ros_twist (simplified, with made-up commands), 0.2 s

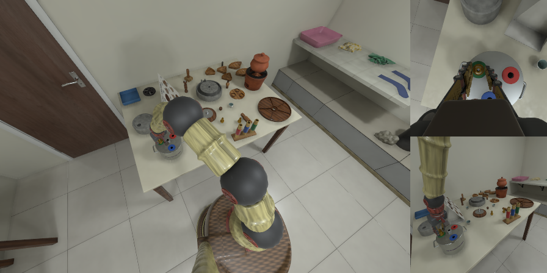R 608 448 949, 30 23 -93, 62 -79 1, 32. Camera 48 190 1825, 53 -6 -85, -11 -99 0

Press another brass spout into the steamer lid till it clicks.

twist: {linear: {x: 0.001, y: 0.001, z: 0.024}, angular: {x: 0.00, y: 0.00, z: 0.00}}
gripper: {position: 0.032}
